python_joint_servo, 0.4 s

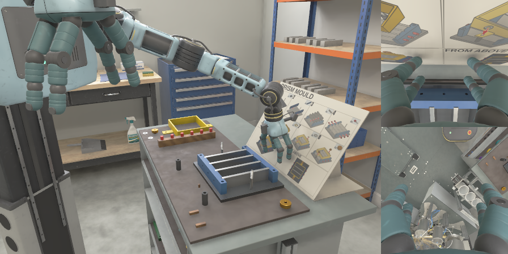R joints -43 133 60 104 -59 90 138, 429 -195 456, 0 0 -100, 0 100 0, 112, tips 19 -66 131, 19 66 131, -19 66 131, -19 -66 131. L joints 57 44 -75 41 -107 60 -46, 546 498 68, 12 13 -99, 71 -70 0, 71, tips 18 43 131, 19 -43 131, -19 -43 131, -19 43 131. Torso joints 890. Base. Camera 709 -457 539, -44 82 -37, 89 46 -3
right.servo_j([-0.752, 2.313, 1.041, 1.818, -1.028, 1.562, 2.415])
right.gripper.move(0.112)
right.move_thumb(0.019, -0.066, 0.131)
right.move_index(0.019, 0.066, 0.131)
right.move_middle(-0.019, 0.066, 0.131)
right.move_ring(-0.019, -0.066, 0.131)
left.servo_j([0.998, 0.773, -1.312, 0.712, -1.869, 1.051, -0.795])
left.gripper.move(0.071)
left.move_thumb(0.018, 0.043, 0.131)
left.move_index(0.019, -0.043, 0.131)
left.move_middle(-0.019, -0.043, 0.131)
left.move_ring(-0.019, 0.043, 0.131)
torso.move(0.890)
base.move(0.000, 0.000, 0.000)

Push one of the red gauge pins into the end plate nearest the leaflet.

left.servo_j([1.025, 0.691, -1.298, 0.540, -1.847, 1.040, -0.895])
left.gripper.move(0.070)
left.move_thumb(0.019, 0.042, 0.131)
left.move_ring(-0.019, 0.044, 0.131)
